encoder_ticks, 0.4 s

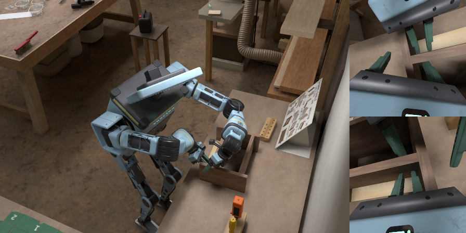R joints 134 -2 -123 124 42 -72 -53, 417 52 868, 64 21 -73, 30 -95 -1, 20. L joints 99 19 -72 88 99 -95 56, 455 19 900, -37 -26 -89, 15 93 -34, 86. Torso joints 398. Base. Camera 1088 -920 2312, -50 54 -68, 77 64 -5
3575,2022,644,3456,2524,1233,1441,20,3175,2269,1232,3053,3171,965,2685,86,398,0,0,2048

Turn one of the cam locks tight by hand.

3572,2022,634,3426,2497,1236,1438,20,3151,2268,1232,3059,3197,975,2718,84,398,0,0,2048
